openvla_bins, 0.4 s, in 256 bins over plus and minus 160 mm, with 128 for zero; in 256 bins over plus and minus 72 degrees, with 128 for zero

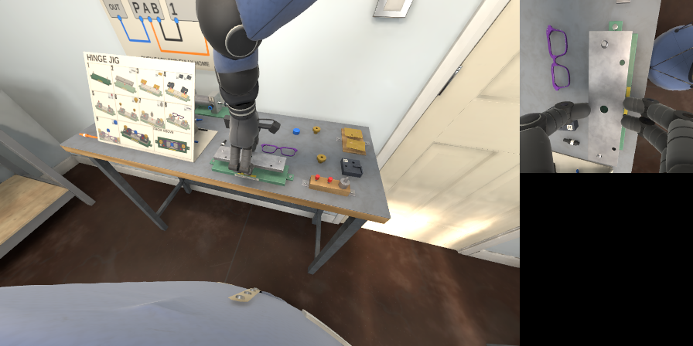R -32 -47 538, 3 51 86, -26 83 -49, 46, tips 0 -35 161, 15 33 161, -15 34 161. Base. Camera 427, 0 -66 -75

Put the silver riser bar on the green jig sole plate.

128 140 143 128 128 128 52 128 128 128 128 128 128 128 128 128 128 128 128
